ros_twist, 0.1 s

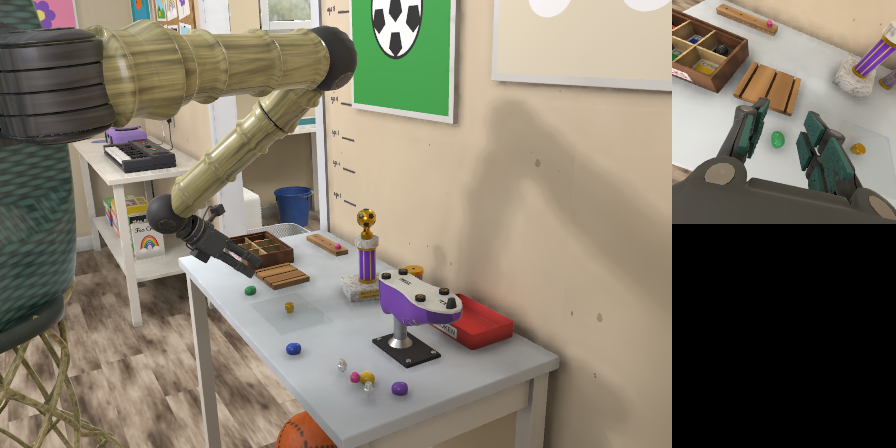R 666 -30 843, 67 -33 -66, -45 -89 -1, 48. Base. Camera -407 -877 1344, 84 46 -29, 48 -88 -3

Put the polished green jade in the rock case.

twist: {linear: {x: -0.001, y: -0.001, z: -0.032}, angular: {x: 0.00, y: 0.00, z: 0.00}}
gripper: {position: 0.048}
cmd_vel: {linear: {x: 0.000, y: 0.000}, angular: {z: 0.00}}
